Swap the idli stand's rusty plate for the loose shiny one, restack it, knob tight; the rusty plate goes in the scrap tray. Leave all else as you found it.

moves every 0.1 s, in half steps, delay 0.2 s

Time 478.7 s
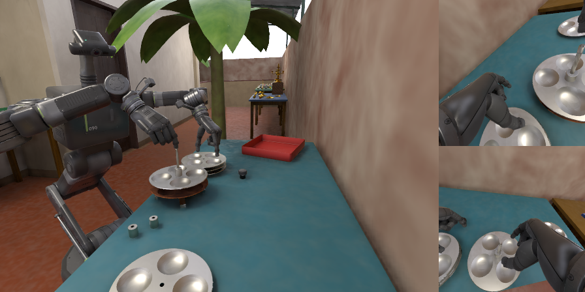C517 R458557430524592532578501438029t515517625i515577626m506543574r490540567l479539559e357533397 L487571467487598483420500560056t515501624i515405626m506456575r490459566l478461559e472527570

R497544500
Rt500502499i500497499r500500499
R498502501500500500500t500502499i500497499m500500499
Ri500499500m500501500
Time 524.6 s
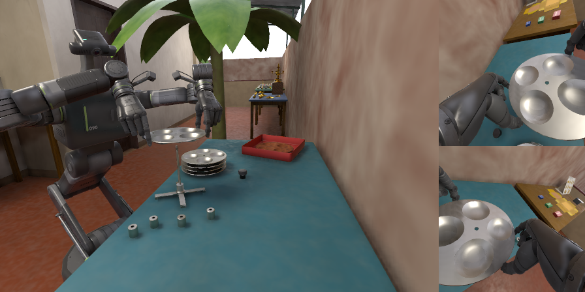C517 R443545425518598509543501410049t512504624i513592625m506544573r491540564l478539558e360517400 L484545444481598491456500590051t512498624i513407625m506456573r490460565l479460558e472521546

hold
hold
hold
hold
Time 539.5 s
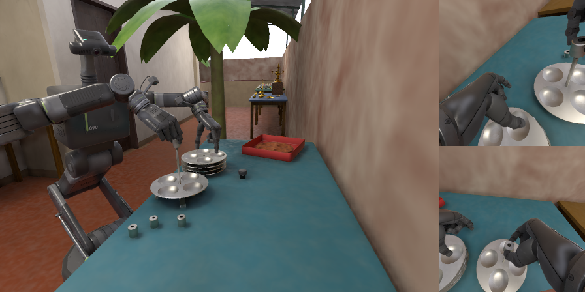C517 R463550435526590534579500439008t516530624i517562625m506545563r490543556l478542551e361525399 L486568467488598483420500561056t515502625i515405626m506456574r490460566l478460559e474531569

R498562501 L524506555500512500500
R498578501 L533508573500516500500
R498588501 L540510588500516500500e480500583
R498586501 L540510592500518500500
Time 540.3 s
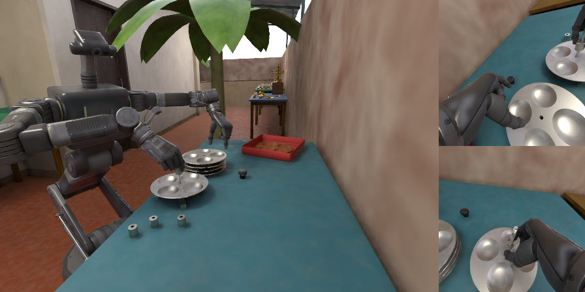C517 R463578435526591534579500439008t516530624i517562625m506545563r490543556l478542551e359540399 L499573496484598486434500575056t515502625i515405626m506456574r490460566l478460559e466533596

R497516500500498500500t500504499i500496499 L524528557501514502500
Rt500499500i500501500 L515522539500510500500
Rt500499500 L506510518
R497494500500502500500t500498500i500502500
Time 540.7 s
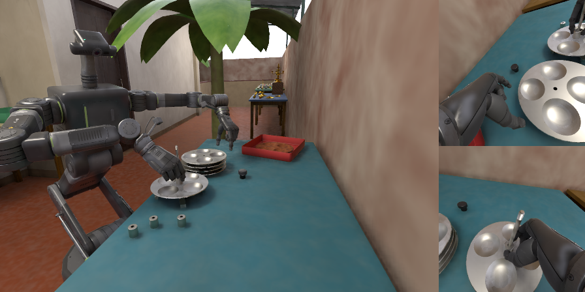C517 R463583435526591534580500440010t516529624i516563625m506545563r490543556l478542551e358543399 L505578508483598488442500581056t515502625i515405626m506456574r490460566l478460559e462535603

R494480495t500498500i500502500
R486466488t500498500i500502500
R474456482498502501500t500493500i500508500m500499504r500499502l500499501
R459458483t499497500i499504500m500500506r500500504l501498505
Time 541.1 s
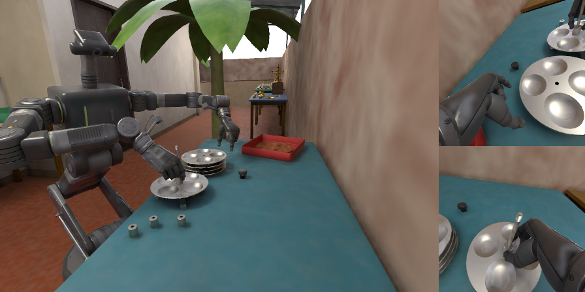C517 R462580434526591534579500439013t516527624i516565625m506545563r490543556l478542551e357541398 L506579509483598488442500582056t515502625i515405626m506456574r490460566l478460559e462535604

R442472494497506502500t499493500i499508500m500500506r500499504l500499503
R428490502495510504500t499498500i499503500m500500506r500498506l501498505
R431500515495510506500t500492500i500508500m500499505r500498505l501499504
R443504524495510506500t500498500i500502500m500499504r500499504l501499504
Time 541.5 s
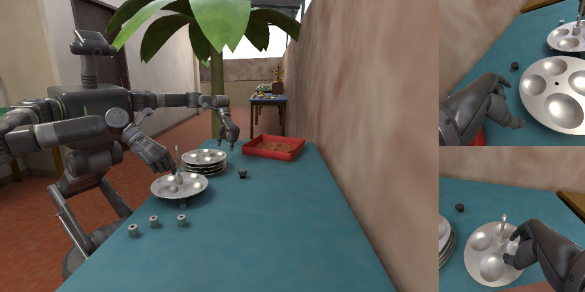C517 R451575432526592530577500436023t515521624i515573625m506544570r490542561l478540555e350538395 L506579509483598488442500582056t515502625i515405626m506456574r490460566l478460559e462535603

R461504535495510506500t500493500i500506500r500500502
R476504544493512508500t500498500i500502500m500500501r500500502
R493502556493510508500t500493500i500507500l500500501
R507504565495510506500t500498500i500502500
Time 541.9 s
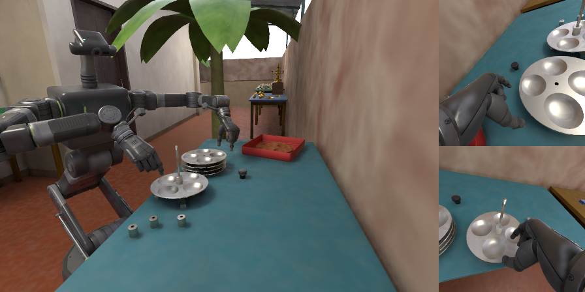C517 R443576438524594525571500430031t515515624i515579625m506543574r490541565l479539559e350538395 L506579509483598488442500582056t515502625i515405626m506456574r490460566l478460559e462535603

R522504574495510506500t500493500i500506500
R534504580495512506500t500498500i500501500
R540504585494512505500t500493500i500507500
R541506587494510505500t500498500i500502500
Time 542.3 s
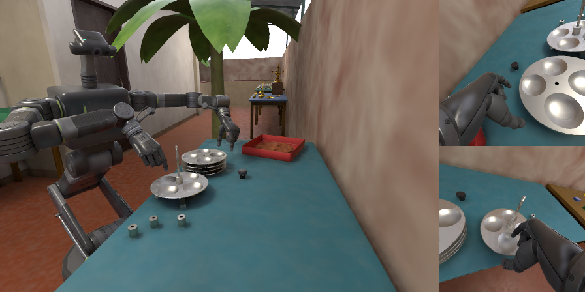C517 R447577452521596519566501425039t515510624i515584625m506543574r490540566l478539560e367537403 L506579509483598488442500582056t515502625i515405626m506456574r490460566l478460559e462535603

R541504587495510506500t500493500i500507500
R540502582495510506500t500498500i500502500
R532502568495510504500t500493500i500507500
R523502550497506502500t500494500i500506500
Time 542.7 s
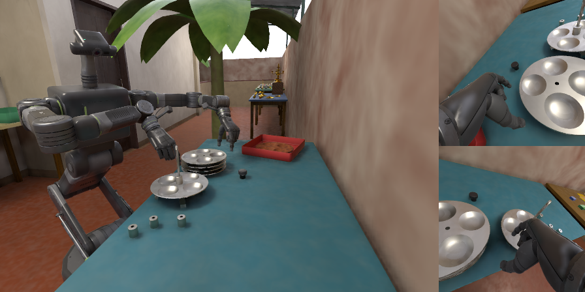C517 R455579470518597514560501420047t515504624i515590625m506543574r490540566l478539560e385536418 L506579509483598488442500582056t515502625i515405626m506456574r490460566l478460559e462535603

R511500524498504501500i500505500
R502498509
hold
hold
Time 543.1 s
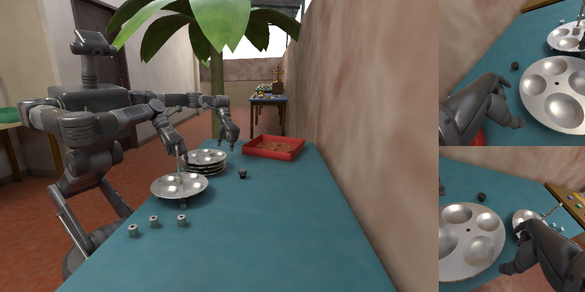C517 R459579476517598512557500418056t515499624i515595625m506543574r490540566l478539560e391536426 L506579509483598488442500582056t515502625i515405626m506456574r490460566l478460559e462535603

hold
R500510500 L493510498
R500522503t500501500i500498500 L489520496502502499500t500499500i500501500
R503526508t500502500i500499500r500500499l500500499 L482526493m500500499r500500499
R507520510i500498500r500499500l501500500 L481522492i500502500m501500500r500499500
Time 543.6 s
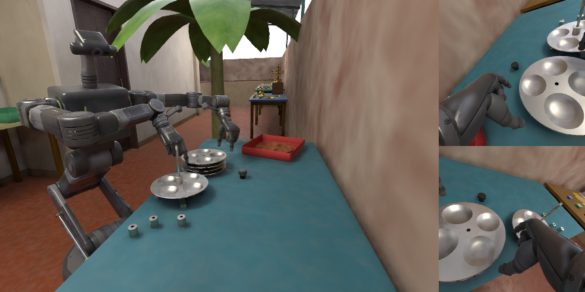C517 R459581477517598512557500418056t515498624i515595625m506543574r490540566l478539560e391537426 L505581509483598488442500582056t515502625i515405626m506456574r490460566l478460559e462535603

R510512510t500502500r500500499 L481514492i500501500m500500499
R510504510m500500499l501500500 L483504491t500499500i500501500r500500499
R510500510t500504500i500496500m500500501r500501500 L483498491t500496500i500504500m499500500r500501500
R509496508t500502500i500499500m499500500 L484496492m500500501
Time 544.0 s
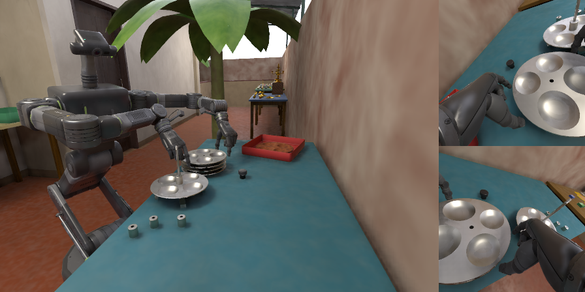C517 R461585478517598512557500418052t515501624i515593626m506543574r490540566l479539559e393538429 L502585507483598488443500582054t515500625i515407626m506456574r490459566l478460559e462536603

R506482505i500499500m500500499r500500499l500500499 L488482494t500499500i500501500r500500501
R503464500t503502500i501499500e504472502 L491464494i501502500m500500499r500499500e503486498
R498438491502498499500i501498500e498446491 L490438487t502499500r500499499l501500499
R494418479 L486420475500500500500
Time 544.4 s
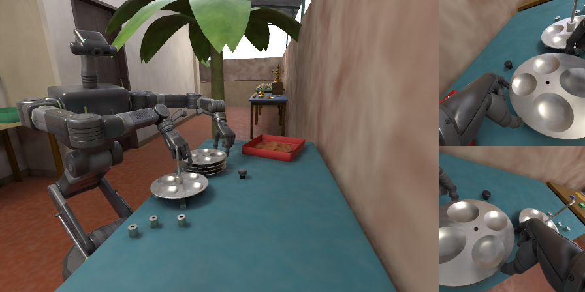C517 R463583480516598512557500418051t511502624i514592625m506543573r490541565l479539559e394536430 L500583506483598489443500582052t513498624i513407625m506456574r490460566l478460559e462535603

R487412460500496497500t504503501 L479414456500498500500r500500499
R483420442 L472420441500496500500
R482424431502494499500 L469424433
R480424427 L468424429498496501500
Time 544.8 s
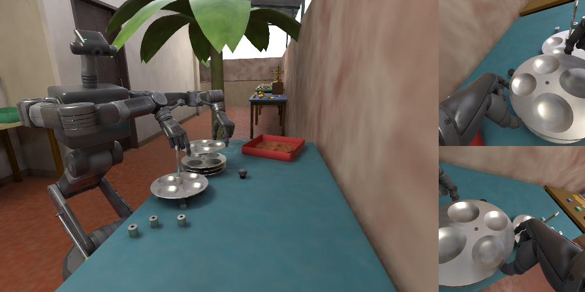C517 R461569474517598512559500419051t511502624i514591625m506543573r490540565l479539558e390526423 L498569501484598488441500581052t512499624i513408625m506456573r490460565l479460558e465531598

R478426426500494500500 L467426427498496501500
R478428426500494500500 L467428427500496500500
R478432421500494500500 L466432423500496500500e520462424
R476440415500494500500 L464440417500496500500
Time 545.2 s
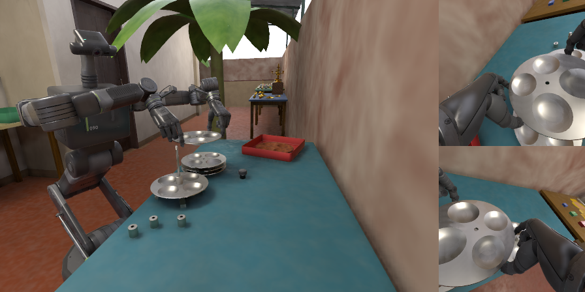C517 R457555459516598513561500421051t511502624i514591625m506543573r490540565l479539558e380519413 L494555487484598488438500579052t512498624i513408625m506456573r490460565l479460558e470527585

R475452411499494498500 L462452411500496500500
R474466407500494497500 L461466409500496500500
R473480405502494499500 L461480406500496500500
R473494405500494500500 L460492408499496498500
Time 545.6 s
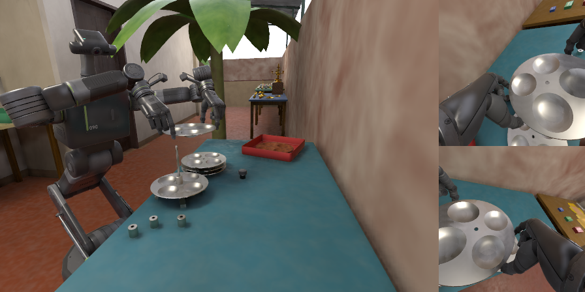C517 R453545442516598513564500423051t511502624i514591625m506543573r490540565l479539558e367516404 L488545471484598488435499576052t512498624i513408625m506456573r490460565l479460558e473521569

R475514418499494498500 L462514418497496500500
R481530436 L470530435e498502441
R488538464 L478540459e499510466
R495536486500498500500 L488536481500500500500
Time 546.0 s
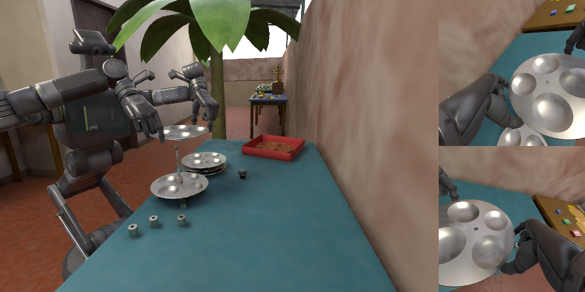C517 R448546423515598514567500426051t511502624i514591625m506543573r490540565l479539558e355520397 L482546454485598487433499574052t513498624i513408625m506456573r490460565l479460558e473520555

R500520500 L492522496
R501508504
L493498498
hold
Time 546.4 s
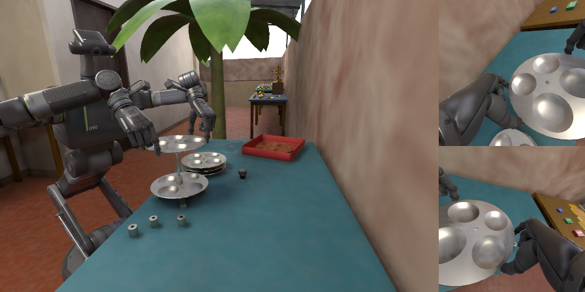C517 R447552419515598514568500427051t511502624i514591625m506543573r490540565l479539558e353523396 L480552451485598487432499573052t513498624i513408625m506456573r490460565l479460558e473522553

hold
R499498506 L494500499
R500502507 L493502500498502501500
R500504507 L493506500
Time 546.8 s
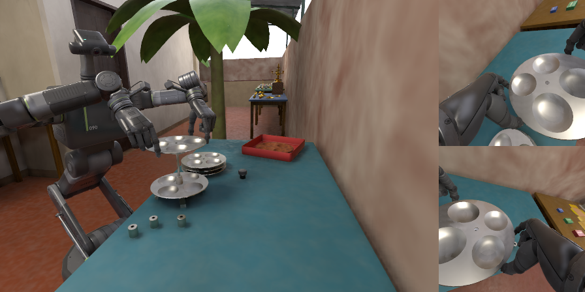C517 R446553419515598514568500426051t511502624i514591625m506543573r490540565l479539558e353523396 L480553451485598487432499573052t512498624i513408625m506456573r490460565l479460558e473522553

R499506506 L494506499
R499508506 L494508499
R501508504 L493506498
hold
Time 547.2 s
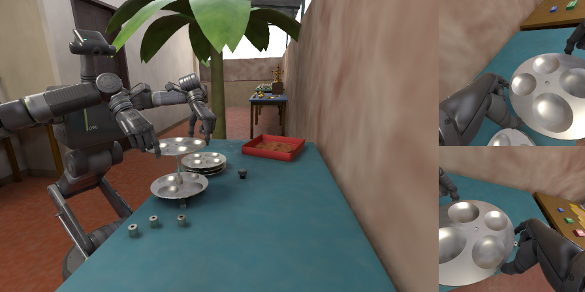C517 R446555420515598514568500426050t511502624i514591625m506543573r490540565l479539558e353524396 L480555451484598486432499574052t513498624i513408625m506456573r490460565l479460558e473523554

L493498498
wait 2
R499508506 L493508498
R499524506 L493522498
R501544504 L494544499
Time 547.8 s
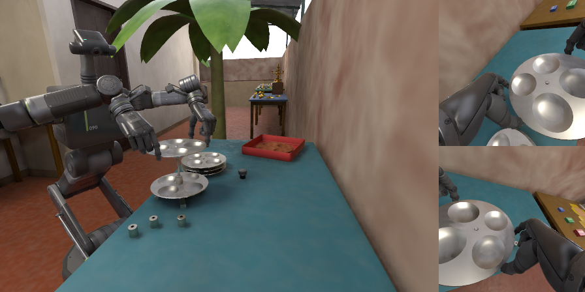C517 R446556420515598514568500426051t511502624i514591625m506543573r490540565l479539558e352525396 L480556451484598486432499573052t512498624i513408625m506456573r490460565l479460558e473524554

R501556504 L494558499
R501568504 L493568498
R501572504 L493572498
R501566504 L493566498e500528500
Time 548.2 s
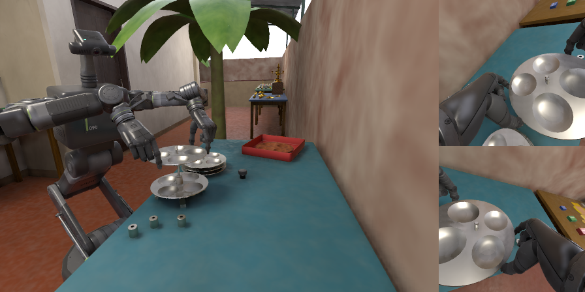C517 R446566420515598514568500426051t511502624i514592625m506543573r490540565l479539558e352531395 L480566451484598487432499574052t513498624i513408625m506456573r490460565l479460558e474530555

R499558506 L492558499
R501542504 L493540498
R498528504i501498500 L494528499t503498501i502503501m500500499r500500499
R494510499 L500512503r500500499
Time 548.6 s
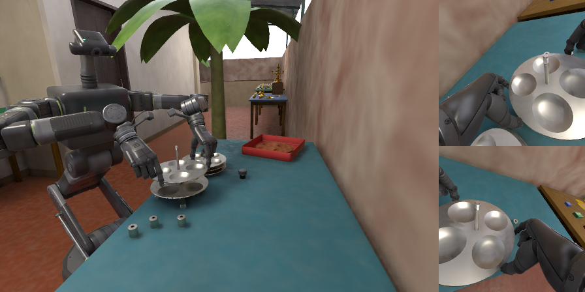C517 R446579420515598514568501426051t511502624i514592625m506543573r490540565l479539558e351537395 L480579451484598487432499574052t512498624i513408625m506456573r490460565l479460558e474535555

R488500494t503499500i501501500m500500501r500500501l500500501 L504504509t503501500i502500501m500500501r500500501l500500501
R485496487t503497500i501504500m500500502 L510498513t502502500i501498500
R482494486t501498500i500502500 L514496515t501504500i501496500
R487478490t500497500i500503500r500500501 L511486511t500503500i500497500r500500501
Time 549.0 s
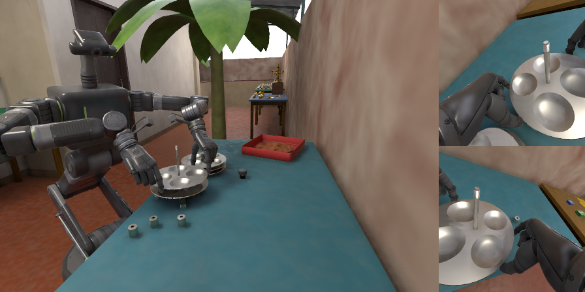C517 R445582419515598514568500427050t514502624i515591625m506543573r490540565l479539559e348538395 L481582452484598486433499574051t515498625i515408626m506456573r490460565l479460559e474536557

R494462495t500499500i500500501 L509472511
R503460490 L505456514500496500500
R509470483502502499500t500503500i500496500 L505448524500492500500
R518482474505502496500t500502500i500499500m500500499r500500499 L512450541500484500500
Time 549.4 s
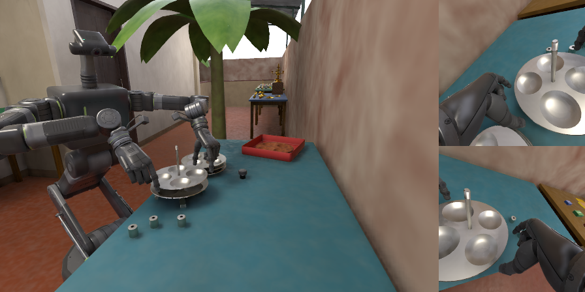C517 R443577417515598514568500427055t515499624i515595625m506543574r490540566l479539559e347535394 L483579454484598486433499574056t515502625i515405626m506456574r490460566l479460559e474535559

R523490467505502494500l500500499 L517456558502478499500e500474546
R526498465505504494500t500504500i500498500m499500500r499500500l501500500 L516466553502478499500e499478541
R526500465504504492500t500501500i500498500m499500500r499500500 L509476538500484500500e498486527
R525500463505504494500m500500499r500500499 L504488522500492500500
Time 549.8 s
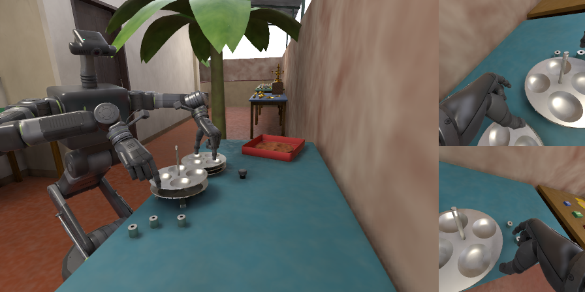C517 R447574411518597517567500426052t515501624i515593626m506543574r490540565l479539559e347535394 L486569463486598485424500565056t515502625i515405626m506456574r490460566l479460559e474530567

R524498462505502494500t500504500i500497500m501500500r501500500
R525500463505502494500i500496500
R525502463504504492500t500507500i500494500m500500501r500500501
R526504465504504492500
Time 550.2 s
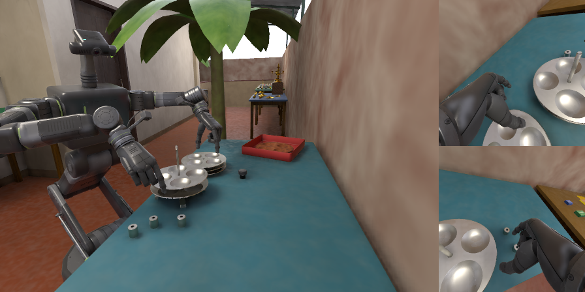C517 R453574404523595520565501424047t515505624i515589626m506543574r490540565l479539559e348536395 L487567467487598484421500561056t515502625i515405626m506456574r490460566l479460559e474529569

R524506466502504493500t500506500i500494500
R523510467504502495500
R521514469505502494500t500506500i500494500
R521518469505504494500t500503500i500495500
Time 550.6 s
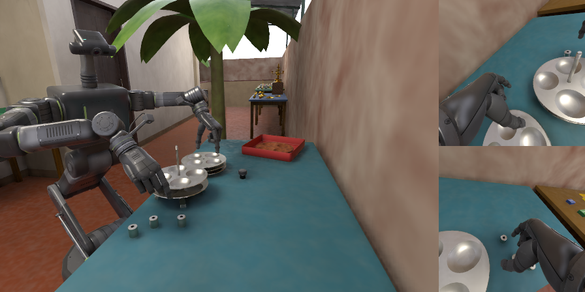C517 R459576396527594522564500423037t515511624i515583626m506543574r490540566l479539559e351538396 L487567467487598484421500561056t515502625i515405626m506456574r490460566l479460559e474529569

R520520470505504494500t500505500i500495500
R518518471505504494500i500495500
R516516475504502495500t500504500i500494500
R509508486t500504500
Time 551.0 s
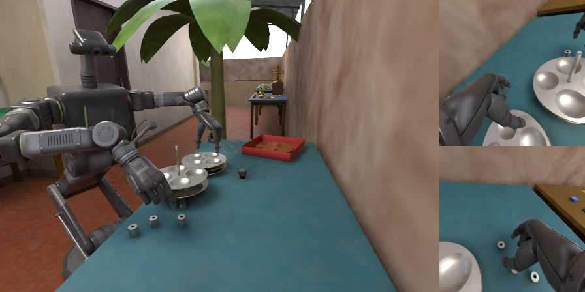C517 R464580390531591525562501422029t515516624i515577626m506543574r490540566l479539559e353541397 L487567467487598484421500561056t515502625i515405626m506456574r490460566l479460559e474529569

R502502496t501500500i500499500
R497498500499502498500t500501500i500498500m500500499r500500499
Rt500501500i500499500m500501500r500501500
R498498501i500497500m500500499r500500499
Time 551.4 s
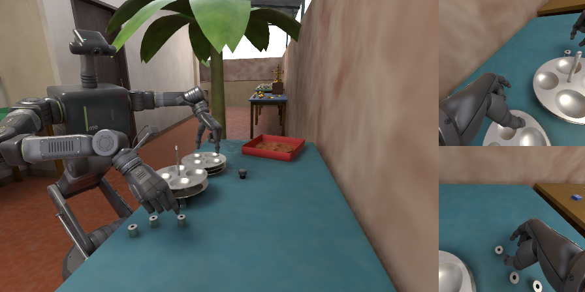C517 R466582387533591526562500421024t515519624i515573626m506543574r490540566l479539559e354542397 L487567467487598484421500561056t515502625i515405626m506456574r490460566l479460559e474529569

Rt500502500i500500499m500500501r500500501
R502506506
R506520511i500501500
R512534516
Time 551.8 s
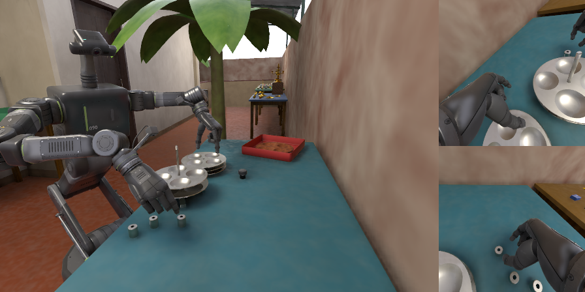C517 R466582387534590526561500421022t515521624i515571625m506543574r490540566l479539559e354542397 L487567467487598484421500561056t515502625i515405626m506456574r490460566l479460559e474529569

R516544518
R516544518
R514538515
R509524508t500506500i500494500
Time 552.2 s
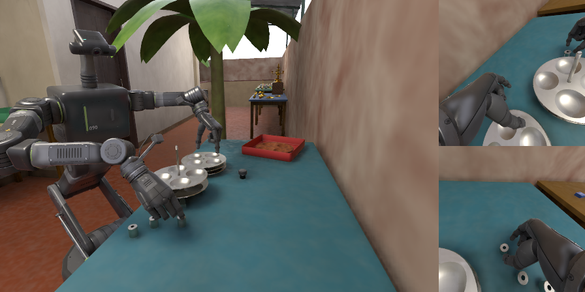C517 R469591391534591526561500421022t515521624i515572625m506543574r490540567l479539559e358546400 L487567467487598484421499561056t515502625i515405626m506456574r490460566l479460559e474529569

R504510505500498500500t500511500i500489500
Rt500505499i500495499m500500499r500500499
R497498500500500500500t500501500i500498500m500501500
Rt500500499i500498500
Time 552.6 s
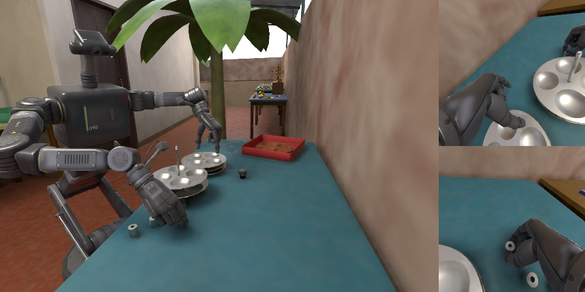C517 R470594392533591526562500421010t515529624i515565626m506543574r490540566l479539559e359547401 L487567467487598484421500561056t515502625i515405626m506456574r490460566l479460559e474529569

Rt501507498i501491498m500500499r500500499l500500499
Rt501514497i502485496m500500497r500500497l500500497
Rt500501500i500498499m500499500r500500501l500500501
Rt501506499i501493498m500500499r500500499l500501500
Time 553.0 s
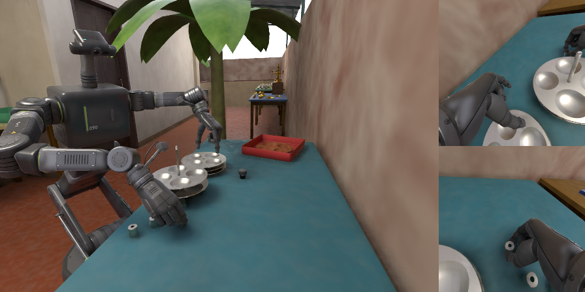C517 R470594391533591526561500421009t515530624i516562625m506544573r490540565l479539558e359547401 L487567467487598484421500561056t515502625i515405626m506456574r490460566l479460559e474529569

R498494501t501513496i502487496m500500497r500501498l500501498
R497476502t501516495i502484495m500500497r500500497
R496454505t501516495m500500497r500500497
R496428518500498500500i502484495m500500497r500500497l501501498
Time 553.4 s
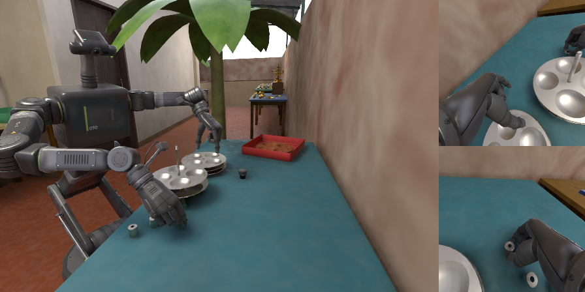C517 R470593392533591526561500421008t515530624i516562625m506544570r490541563l479540556e359547401 L487567467487598484421499561056t515502625i515405626m506456574r490460566l479460559e474529569

R492412536500494500500m500500497l501501498
R489406559500490500500m500500497r500500497l500501498
R486408574500486500500
R485410582500486500500m500500497r500501497l500500498
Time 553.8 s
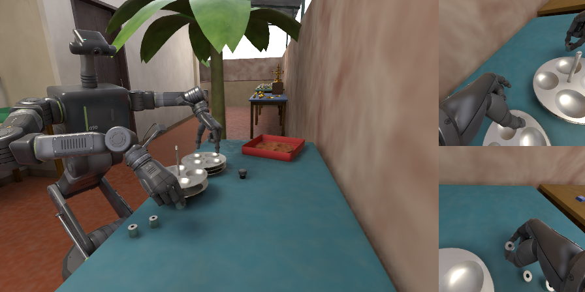C517 R469577398533591527564500423008t515530624i515562625m506544567r490540560l479541554e358540399 L487567467487598484421500561056t515502625i515405626m506456574r490460566l479460559e474529569

R485408582500484500500
R484410585500484500500m500500497l500501498
R486412584500484500500m500501498r499501499
R484416585501486502500
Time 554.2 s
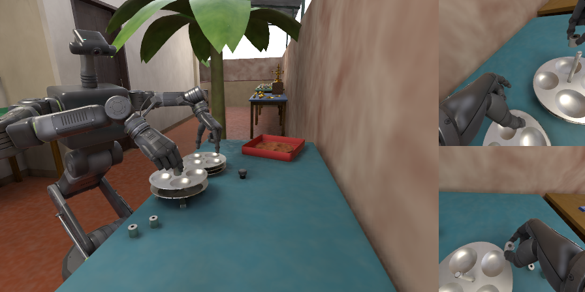C517 R466560415530591530572500430008t515530624i515562625m507544564r491541557l479541552e358532398 L487567467487598484421499561056t515502625i515405626m506456574r490460566l479460559e474529569

R483422583501486502500
R486442571500488500500r500501499
R490466553500492500500
R493498530
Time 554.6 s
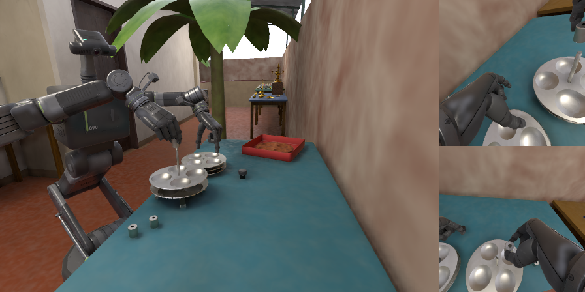C517 R463545431527591533578500437008t515530624i515562625m507545563r490542556l478542551e361524400 L487567467487598484421500561056t515502625i515405626m506456574r490460566l479460559e474529569

R497518515502496499500
R497520502
R497508500
R496498501500500500500
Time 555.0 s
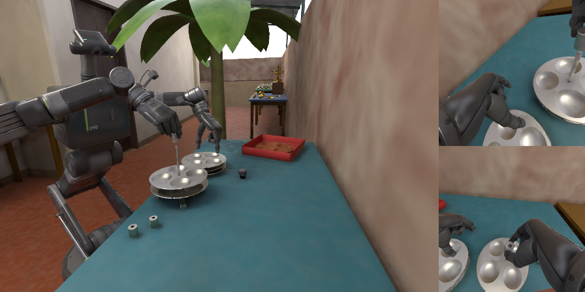C517 R463546435526591534580500439008t515530624i515562625m507545563r490543556l478542551e362526400 L487568467487598484421499561056t515502625i515405626m506456574r490460566l479460559e474529569

R497498502
hold
R500500500
R499502498498502501500
